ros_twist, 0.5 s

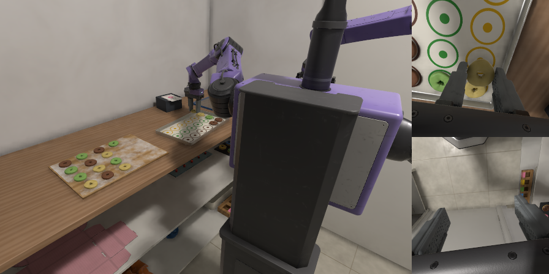R 355 56 267, 0 0 -100, 0 100 0, 94. L 451 654 56, 0 0 -100, -2 100 0, 38. Base. Camera -547 -98 534, 74 50 -46, 57 -82 2

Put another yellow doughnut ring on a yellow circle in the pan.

right_twist: {linear: {x: 0.000, y: 0.000, z: 0.000}, angular: {x: 0.00, y: 0.00, z: 0.00}}
right_gripper: {position: 0.094}
left_twist: {linear: {x: 0.000, y: 0.002, z: -0.069}, angular: {x: 0.00, y: -0.02, z: -0.02}}
left_gripper: {position: 0.037}
cmd_vel: {linear: {x: 0.000, y: 0.000}, angular: {z: 0.000}}
